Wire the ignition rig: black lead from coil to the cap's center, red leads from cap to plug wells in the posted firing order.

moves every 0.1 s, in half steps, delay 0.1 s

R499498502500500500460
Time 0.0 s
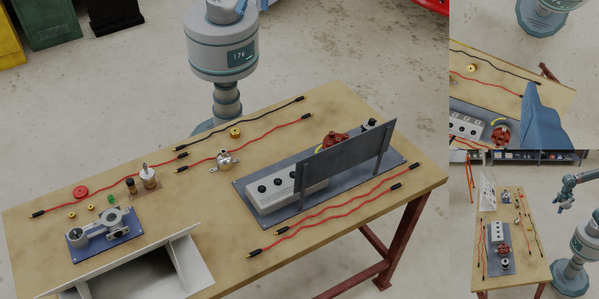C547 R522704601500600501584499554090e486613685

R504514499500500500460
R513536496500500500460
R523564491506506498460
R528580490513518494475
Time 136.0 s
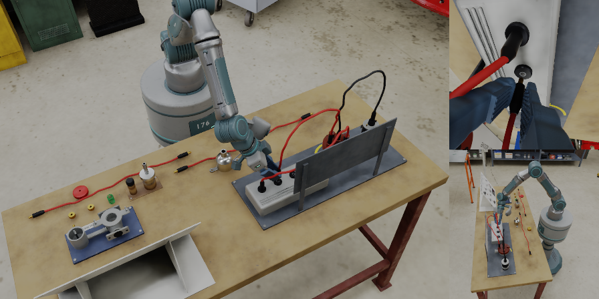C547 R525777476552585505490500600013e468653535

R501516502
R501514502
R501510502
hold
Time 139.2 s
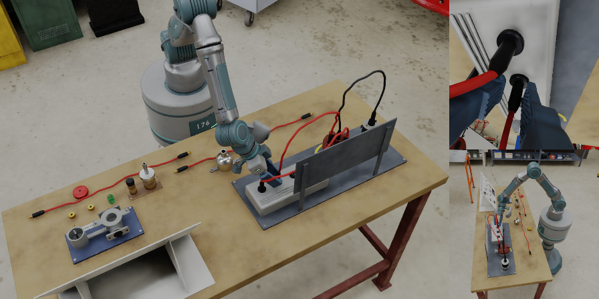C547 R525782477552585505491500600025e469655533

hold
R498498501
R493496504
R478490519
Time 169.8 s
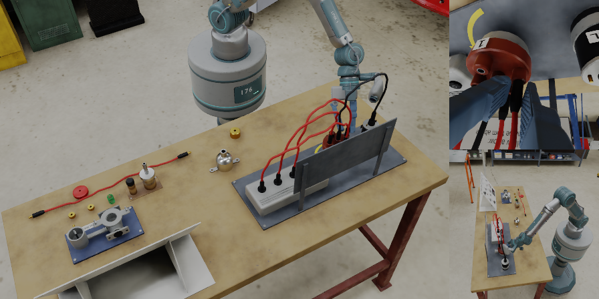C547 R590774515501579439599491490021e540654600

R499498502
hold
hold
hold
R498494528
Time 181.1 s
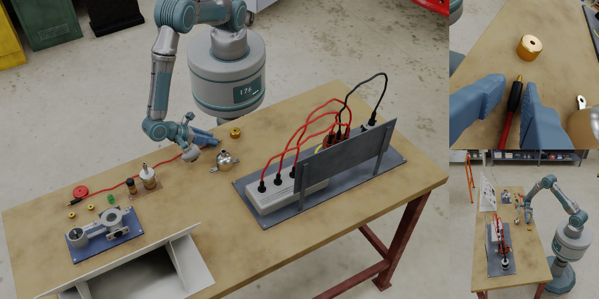C547 R475798534575560527545483412025e450681566

hold
hold
hold
hold
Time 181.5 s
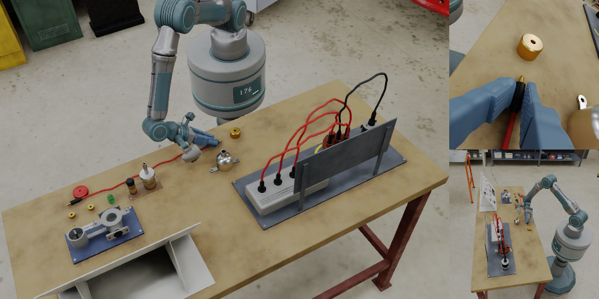C547 R475799534575560527545483412013e450681566

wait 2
R503474503
R505444503
R509412508496498501500
R515398515490492501500
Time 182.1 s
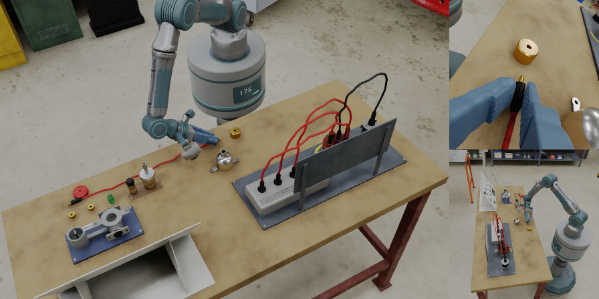C547 R476794534575560527545483412013e452677568

R520392517480484504500
R524394518473478506500
R532398524465472508500
R542406530460468507500
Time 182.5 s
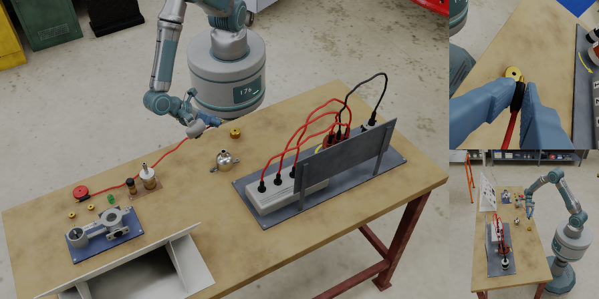C547 R479773536571566525554473420013e460659579

R557422538459466508500
R571438546459466510500
R584460553457466510500
R588478554457468508500
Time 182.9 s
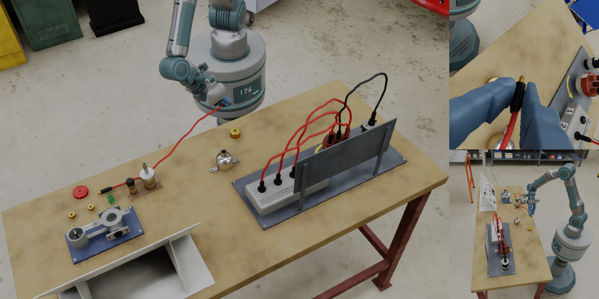C547 R491756543560577519572457446013e474641598

R593490548459468508500
R597496534459468508500
R601498502457466508500
R597498470457466508500
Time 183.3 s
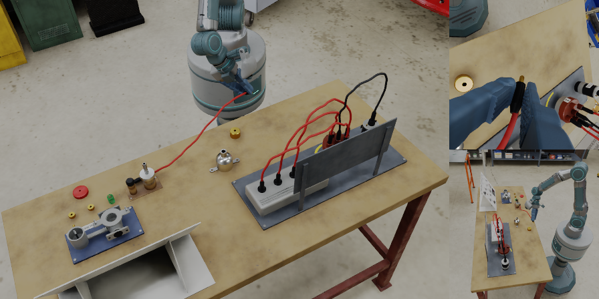C547 R510754553551586507585452479013e486632617

R584498436457468508500
R569496414457468508500
R555496401454468507500
R547498395454468507500
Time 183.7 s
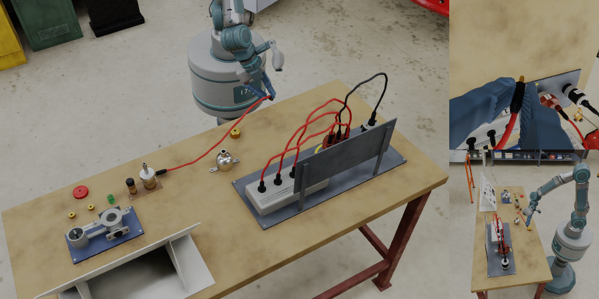C547 R528754541544589492589457515013e492632617

R542502394455468509500
R542506392455468509500
R540516395455468509500
R540526401457470508500
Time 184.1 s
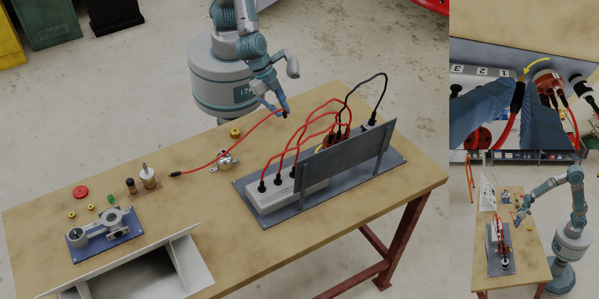C547 R537755520542587475584473548013e497636607

R535542413462474507500
R531554427468478505500
R535564434476486503500
R542564436484490501500
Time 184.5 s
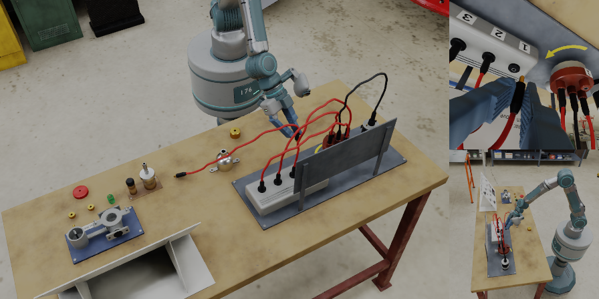C547 R544764502544581462573493569013e501644593

R541552447490496501500
R533532461
R518514482
hold
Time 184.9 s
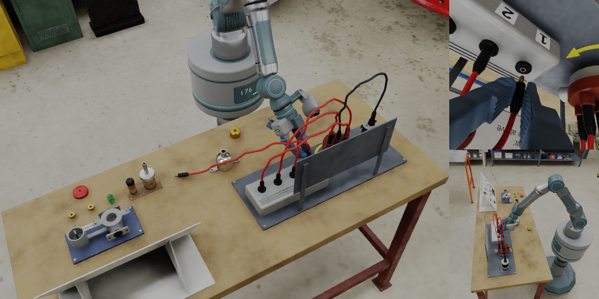C547 R552775491544579458569500572013e507653581

R500498500
hold
hold
hold
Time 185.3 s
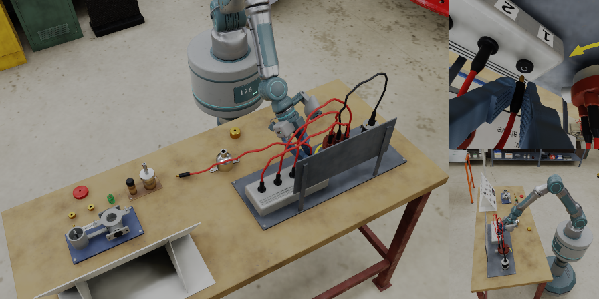C547 R553775490545579457570500572013e507654580

R499506504
R499512504
R499514504
R501512502
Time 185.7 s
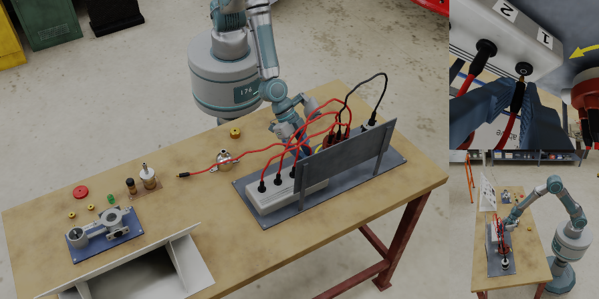C547 R553777490545579457570500572013e507654580

R501514502
R501514502
hold
hold
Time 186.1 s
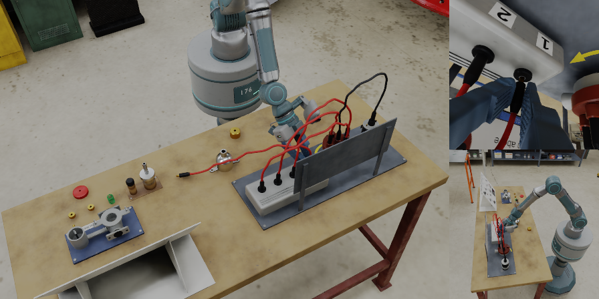C547 R553780490545579457570500572013e508656578

hold
R501510502
R501520502
R501528502
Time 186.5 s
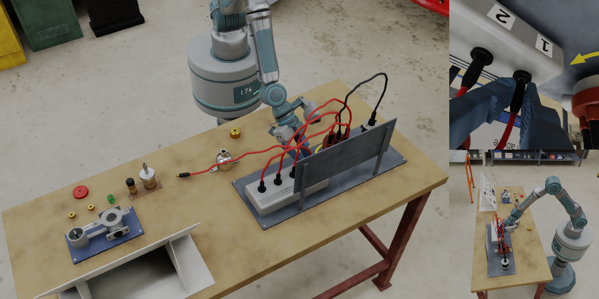C547 R553781490545579457570499572013e508657577

R502530499
R502526499
R502524499
R502514501
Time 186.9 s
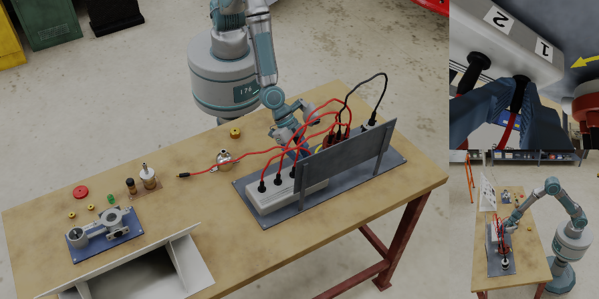C547 R553783490546577456569500572013e508658576

R501506502
R501504502
R501502502
R501502502501500502500
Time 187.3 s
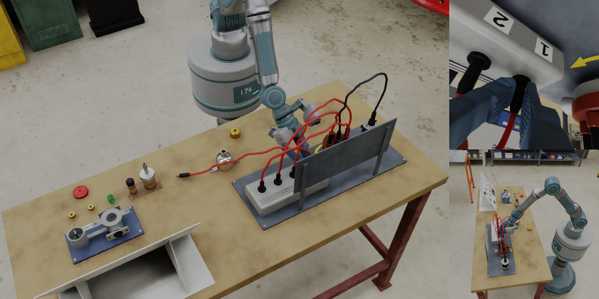C547 R553783490545578457570500572013e508658576

hold
hold
R501498502
R501496502
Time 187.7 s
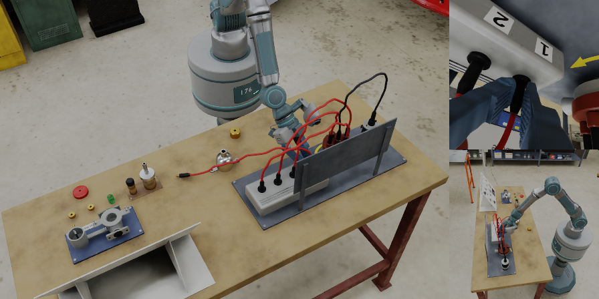C547 R553783490545578457570500572013e508658577

R501494502
hold
hold
R501496504500500500512
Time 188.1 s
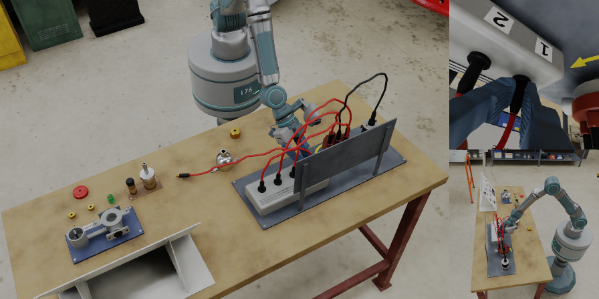C547 R553783490544579457570500572013e508657577

R504496505
hold
hold
hold
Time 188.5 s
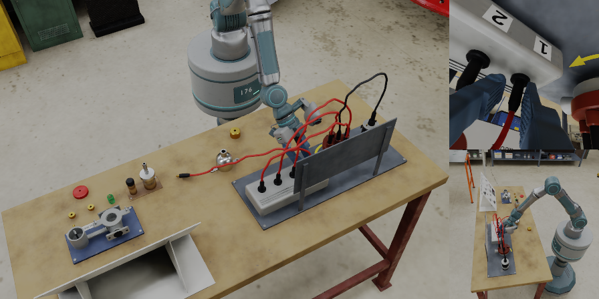C547 R553782490544579458570499572025e508657577

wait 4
R499498504
hold
hold
hold
R486482517
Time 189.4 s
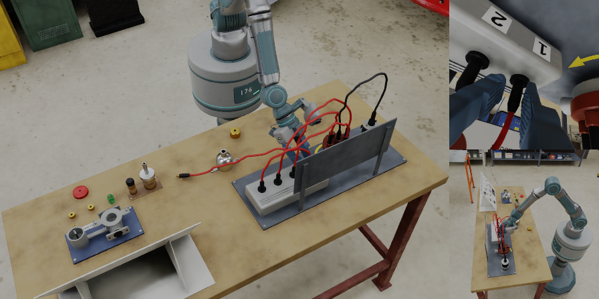C547 R553782490544579458570499572025e508657577

R468466532
R447450548501496504500
R436450554507492509500
R438456551510490514500
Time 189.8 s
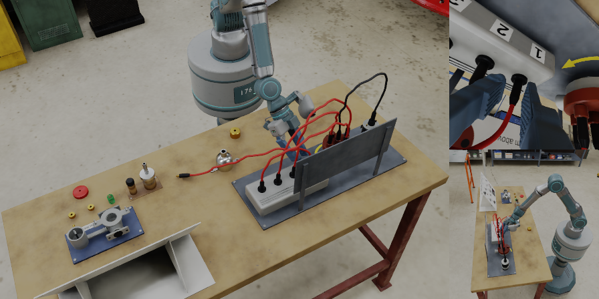C547 R547777496544579458569500572025e504651583

R438466545514488519500
R436472544517484524500
R425470544520480527500
R414468548521478531500
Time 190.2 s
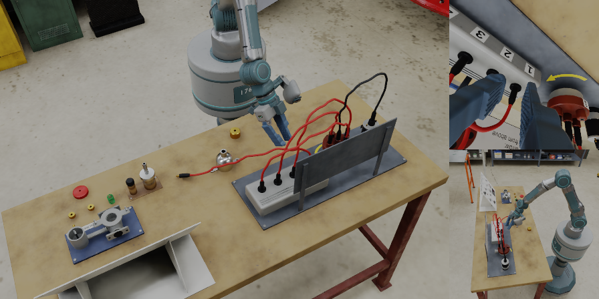C547 R534769505538587469562501578025e499644592

R404470548525478535500
R395476539525476536500
R387486526525476536500
R384498508525476536500
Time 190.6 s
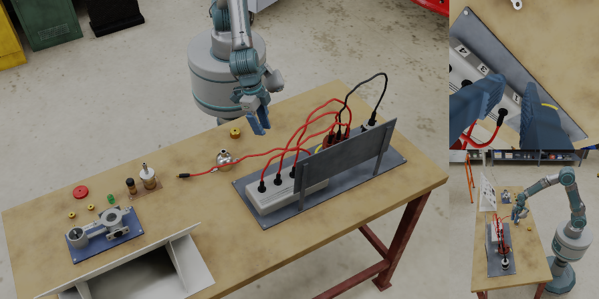C547 R516763514522597489548499588025e494641597

R386508495527476536500
R389520482527476536500
R393526475525476536500
R397530467523474537500
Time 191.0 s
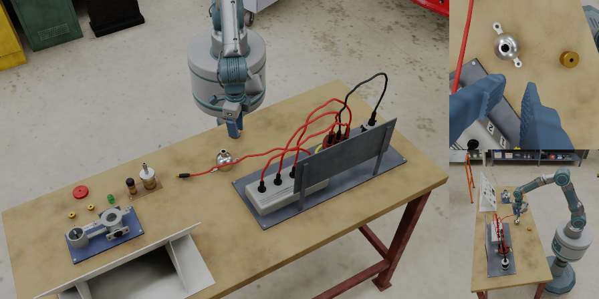C547 R493764514499600509532492594025e491646588

R402532462523474537500
R403534459525476536500
R404536457525476536500
R406538456523476535500
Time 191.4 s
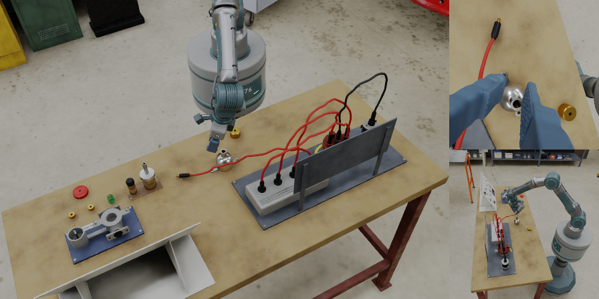C547 R472772506472593524518481596025e490660572

R406540456520476532500
R409546459515482525500
R418552467509488518500
R444550485
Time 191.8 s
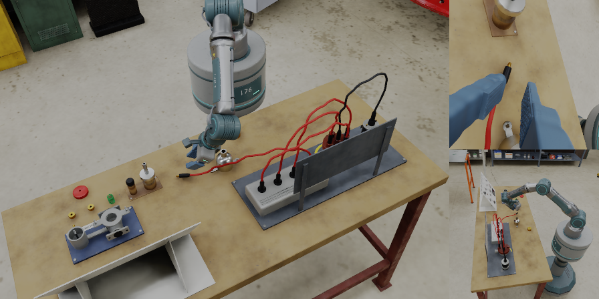C547 R452780497451581531508469595025e487677559

R473542501
R493524506499498502500
hold
hold
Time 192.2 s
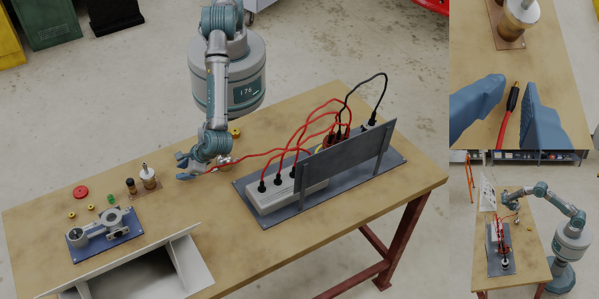C547 R445789496446578531507467594025e484684555

hold
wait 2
R503516510501502496496
R507534517500504494500
R503540518
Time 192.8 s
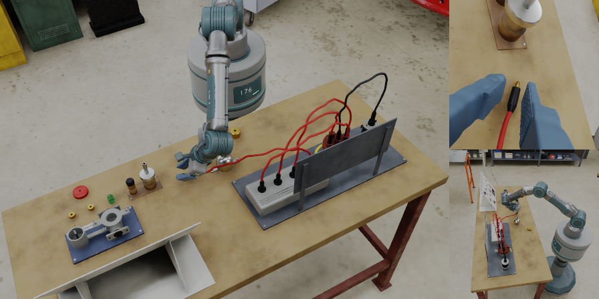C547 R445791496447579531507467594025e484685555

R502532516499500498500
R501520512
R500510508
hold
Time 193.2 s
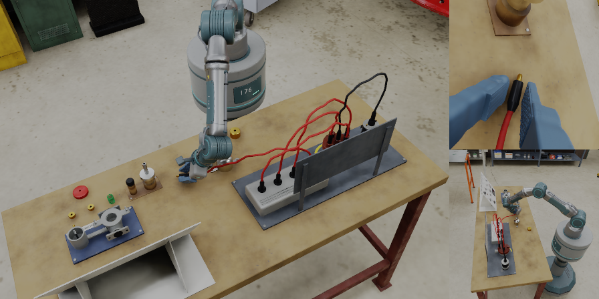C547 R446798499449580532507467594021e484687554

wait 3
R501496502
hold
R501496502
hold
hold
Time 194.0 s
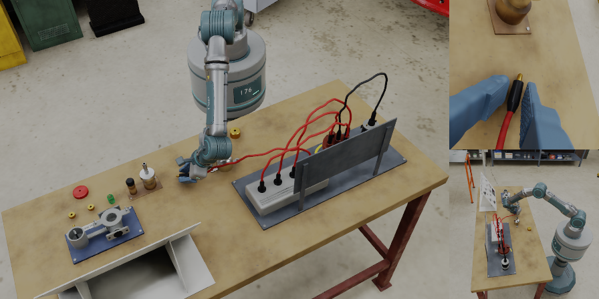C547 R446799499449580532507467594021e484687554

R501496502500500500479
hold
hold
hold
hold
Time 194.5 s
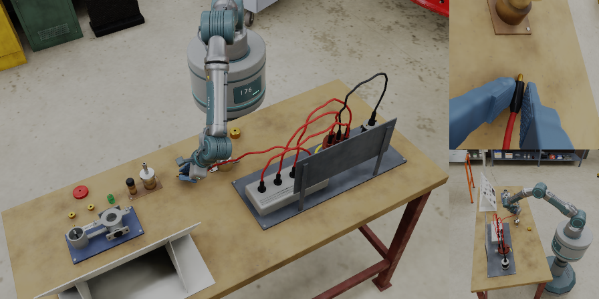C547 R446799499449580532507467594013e484687553

hold
hold
R501470504
R504440507
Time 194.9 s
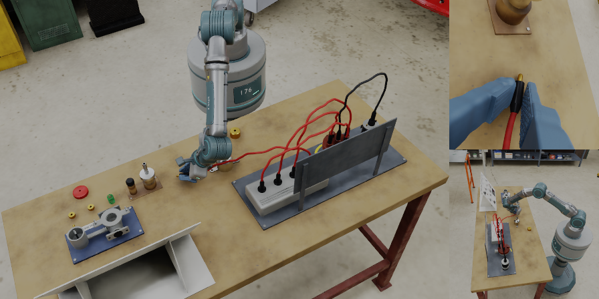C547 R446798499449580532507467594013e484687553

R515414515494502493500
R530408525492504488500
R546410539487508477500
R562424549486512465500
